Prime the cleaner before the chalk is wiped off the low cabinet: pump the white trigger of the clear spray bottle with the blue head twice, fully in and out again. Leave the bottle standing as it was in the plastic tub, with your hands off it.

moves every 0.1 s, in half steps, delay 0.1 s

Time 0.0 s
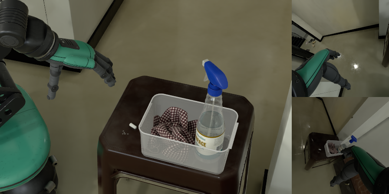C544 R468668432500600500587500549096t515488623i521606624m504606625r487607622l472604602e377657436 L446680582500600500412500452096t515512623i521394624m504394625r487393622l472396602e365691583

hold
R504500501504504499500t500506501i500494501m500494500r500494500l500496502
R515502501510510497500t500511501i500489501m500488500r500488500l500491504
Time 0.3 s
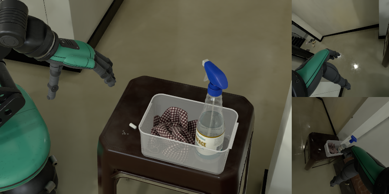C544 R468668432500600500587500549096t515488623i521606624m504606625r487607622l472604602e377657436 L446680582500600500412500452096t515512623i521394624m504394625r487393622l472396602e365691583

R526506502517516494500t500507502i500496501m500496500r500494500l500496502
R535508503523522493500t500517502i500492501m500495500r500494500l500496502
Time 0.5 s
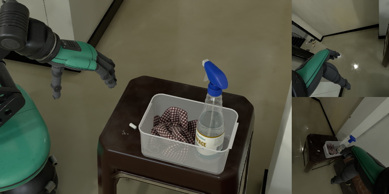C544 R470668433502600504589497545087t515496624i521597626m504598625r488598622l472598605e377658436 L446680582500600500412500452096t515512623i521394624m504394625r487393622l472396602e365691583

R537508505527524493500t500503500i500497500m500497500l500503499
R539508504527526493500t500507501i500495501m500497500l500498501
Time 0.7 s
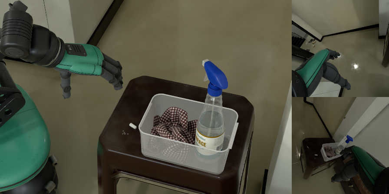C544 R474669433505599513593491536080t515502626i521596626m504598625r488597622l472598606e379660437 L446680582500600500412500452096t515512623i521394624m504394625r487393622l472396602e365691583

R539510504527526491500t501515500i500492501m500494500l500498501
R539510502527526491500t500498500i500501500m500499500l500498501
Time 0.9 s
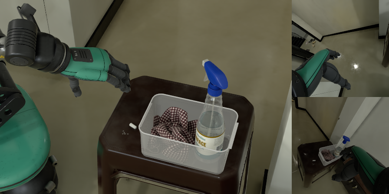C544 R480670434510596525596484523072t515506626i521592627m504595625r488595622l472597606e381663439 L446680582500600500412500452096t515512623i521394624m504394625r487393622l472396602e365691583

R537510505527526491500t500507500i500496500m500497500l500498501
R537510505527526491500t499488498i500505498m500501500l500501500
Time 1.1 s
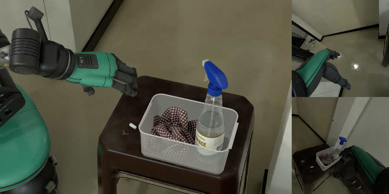C544 R484671435516593534597479512070t515508626i521591627m504593625r488595622l472597606e382666440 L446680582500600500412500452096t515512623i521394624m504394625r487393622l472396602e365691583

R537510505527526491500t500498499i500502500m500499500l500499500
R538510507525526492500t500491498i500504499m500501500
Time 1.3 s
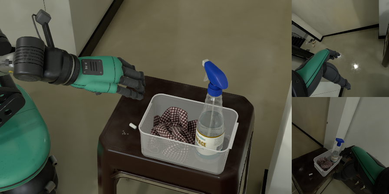C544 R488672436522588541597475500073t515504625i521593626m504593625r488595622l472596607e383669443 L446680582500600500412500452096t515512623i521394624m504394625r487393622l472396602e365691583

R537510505525528492500m500501500
R535510505527526491500l500502499
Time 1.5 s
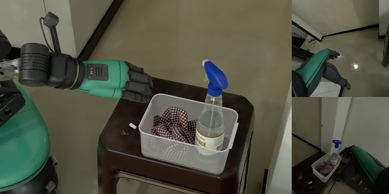C544 R493673437529584546596473488077t515501624i521594626m504593625r488595622l473593608e384672445 L446680582500600500412500452096t515512623i521394624m504394625r487393622l472396602e365691583

R536510507527526491500t500498500
R536512507527526491500
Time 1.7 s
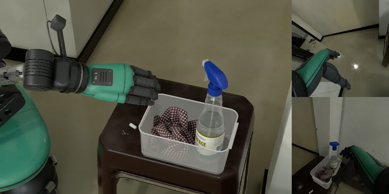C544 R497674437536578552593472476079t515500624i521594625m504594625r488595622l473593608e385675448 L446680582500600500412500452096t515512623i521394624m504394625r487393622l472396602e365691583

R536510507527526491500
R535510505527526491500
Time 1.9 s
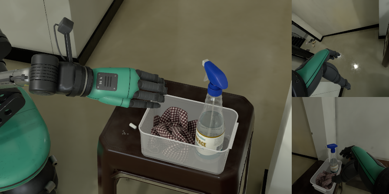C544 R500675438542573555590472467080t515499624i521594625m504594625r488595622l473593608e386676449 L446680582500600500412500452096t515512623i521394624m504394625r487393622l472396602e365691583

R534510508527526491500
R534512508527526493500
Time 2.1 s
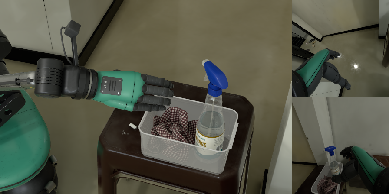C544 R505676439551564558585474453080t515499624i521594625m504594625r488595622l473593608e388680455 L446680582500600500412500452096t515512623i521394624m504394625r487393622l472396602e365691583

R534510508527526493500
R534510508527526491500
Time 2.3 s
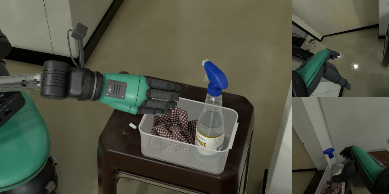C544 R508677440556558559581477446080t515499624i521594625m504594625r488595622l473593608e389682456 L446680582500600500412500452096t515512623i521394624m504394625r487393622l472396602e365691583

R535510510525526492500
R535510510525526492500
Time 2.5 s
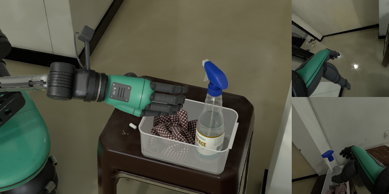C544 R512678441564550558574480436080t515499624i521594625m504594625r488595622l473593608e390684461 L446680582500600500412500452096t515512623i521394624m504394625r487393622l472396602e365691583

R532510508527528491500
R533510510527526493500
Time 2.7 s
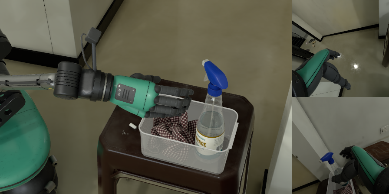C544 R516679442571543556567485427080t515499624i521594625m504594625r488595622l473593608e393687465 L446680582500600500412500452096t515512623i521394624m504394625r487393622l472396602e365691583

R530508509525524494500
R528508508521522493500
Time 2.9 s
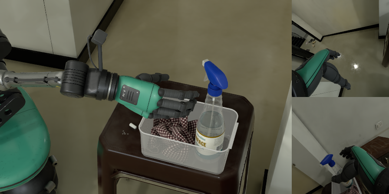C544 R520679442577536553559491420080t515499624i521594625m504594625r488595622l473593608e396690472 L446680582500600500412500452096t515512623i521394624m504394625r487393622l472396602e365691583

R521508508517518494500
R515506506513514496500
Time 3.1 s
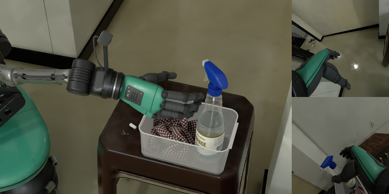C544 R523680443582530549553496415080t515499624i521594625m504594625r488595622l473593608e399692478 L446680582500600500412500452096t515512623i521394624m504394625r487393622l472396602e365691583

R509502503510508497500
R504500501504504499500
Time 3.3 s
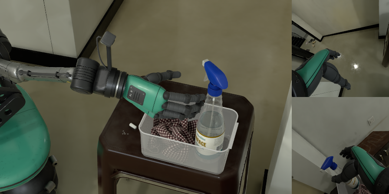C544 R525681444584526547549499413080t515499624i521594625m504594625r488595622l473593608e402693483 L446680583500600500412500452096t515512623i521394624m504394625r487393622l472396602e365691583

hold
hold
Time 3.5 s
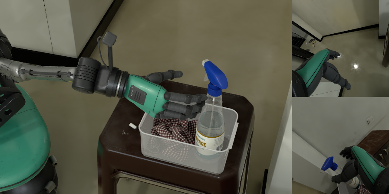C544 R525681444585526546548500412080t515499624i521594625m504594625r488595622l473593608e403693484 L446680582500600500412500452096t515512623i521394624m504394625r487393622l472396602e365691583

R503500501l499500500
R518508511t500502500i500499500m500499500r500497500
R537518522t500510501i500495501m500497500r500494500l499498501
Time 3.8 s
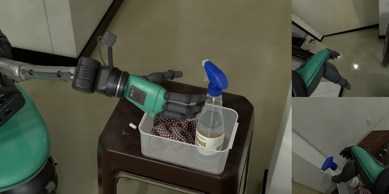C544 R526681444585526546548500412080t515499624i521594625m504594625r488595622l473592608e404693485 L446680582500600500412500452096t515512623i521394624m504394625r487393622l472396602e365691583

R545520527t500505500i500495500m500495500r500496500
R544518526t500504500m500495500r500495500l500498500
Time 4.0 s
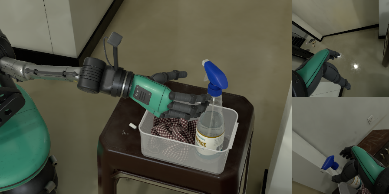C544 R530683447585526547548500412073t515504625i521592626m504592625r488591622l472590609e407693486 L446680582500600500412500452096t515512623i521394624m504394625r487393622l472396602e365691583

R537512522t500501499i500498499m500495500r500496500
R526508515t500503500i500496500m500495500r500495500l500496500
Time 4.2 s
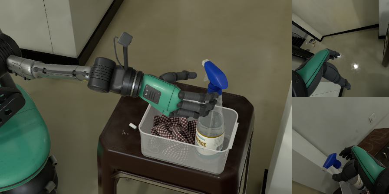C544 R534685449585526547548500412069t515506625i521589626m504590625r488590622l472590609e409693487 L446680582500600500412500452096t515512623i521394624m504394625r487393622l472396602e365691583

R516504510t500504500i500495500m500495500r500496500
R510502505i500497500m500499500r500495500l500496500
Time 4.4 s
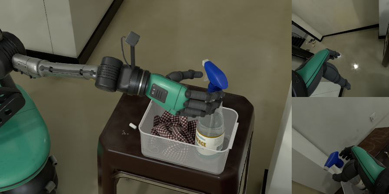C544 R537686451585526547548500412066t515507624i521588625m504587625r488587622l473588609e411692488 L446680582500600500412500452096t515512623i521394624m504394625r487393622l472396602e365691583

Rt501514499i500493500m500497499r500495500l500497500
R503500497t500503500i500496500m500495500l500495500
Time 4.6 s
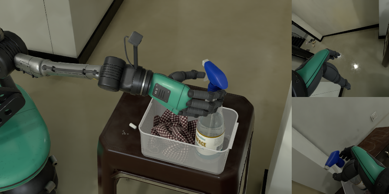C544 R538686451585526546548500412060t515509625i521585625m504584625r488584622l472585609e412692488 L446680582500600500412500452096t515512623i521394624m504394625r487393622l472396602e365691583

Rt500506500i500491500m500490500r500492500l500491500
R501500496t499496500i501500500m500488500r500488500l500488500
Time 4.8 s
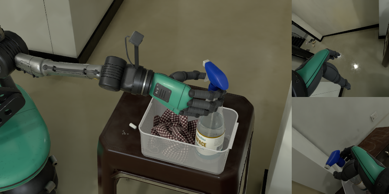C544 R538686451585526546548500412052t516514624i521581625m504582625r488581622l472582609e413692488 L446680583500600500412500452096t515512623i521394624m504394625r487393622l472396602e365691583

R501500496t500502500i500499500m500498500r500495500l500496500
Rt501518497i500494499l500502500
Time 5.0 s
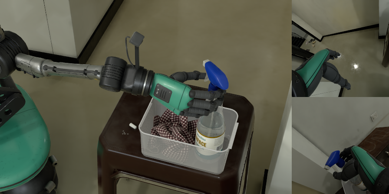C544 R538686451585526546548500412053t515510625i521579625m504576626r488574622l472574609e413692488 L446680583500600500412500452096t515512623i521394624m504394625r487393622l472396602e365691583

R501500497t502534494i499487498m500500499r500504500
R501500497t502537491i499484497m500495498r500498499
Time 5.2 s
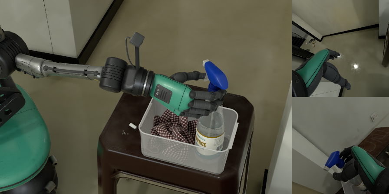C544 R539686450585526546548500412049t516514624i521578625m504579626r488576622l472576609e413692488 L446680582500600500412500452096t515512623i521394624m504394625r487393622l472396602e365691583

R501498497t502529493i499484497m500492498r500494499
Rt502519495m500490498r500495499l500498500
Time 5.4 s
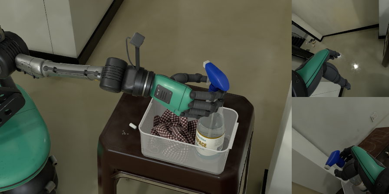C544 R539686450585526546548500412039t515524623i521578625m504579625r488577622l472577609e413692487 L446680583500600500412500452096t515512623i521394624m504394625r487393622l472396602e365691583

R499500503t501503500i500495500m500497500r500499500l500499500
R497500505t501495500i500502500m500502500r500503500l500501500
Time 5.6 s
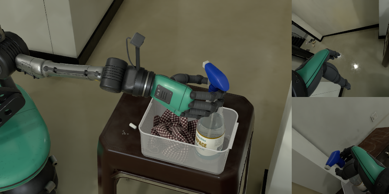C544 R539686450585526546548500412036t514526623i521576625m504577625r488575622l472577609e413692487 L446680582500600500412500452096t515512623i521394624m504394625r487393622l472396602e365691583

R496498506t501496500i500504500m500504500r500504501l500503500
R496500506t501500500i500503500m500503500r500504500l500503500
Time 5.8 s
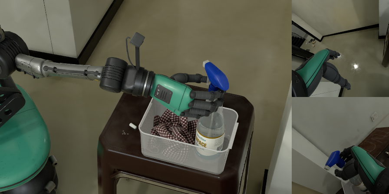C544 R539686450585526546548500412045t514518624i521578625m504578625r488577622l472577609e413692488 L446680582500600500412500452096t515512623i521394624m504394625r487393622l472396602e365691583

Rt500503500i500501500m500502500r500503500l500503500
Rt500498500i500504500m500504500r500505500l500507500
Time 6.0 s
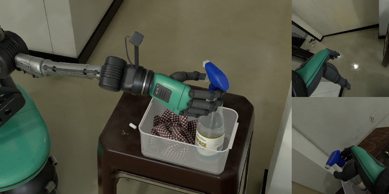C544 R538686451585526546548500412051t515515624i521581625m504582625r487580622l472579609e412692488 L446680583500600500412500452096t515512623i521394624m504394625r487393622l472396602e365691583

Rt500496500i500504500m500505500r500504500
R500500500t499495500i500504500m500503500l500504500
